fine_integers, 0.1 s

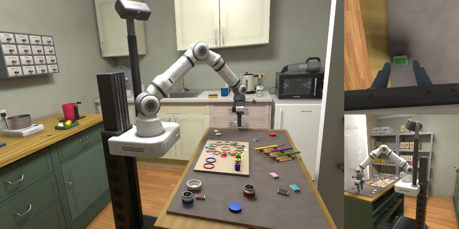R 498 403 57, -1 -1 -100, 13 -99 1, 46. Base. Camera 586 -1019 486, -35 91 -24, 94 34 -7
49751,40343,5720,31289,2018,-113,4598,0,0,0

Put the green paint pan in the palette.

49760,40488,5393,31316,2055,-90,4598,2,0,0
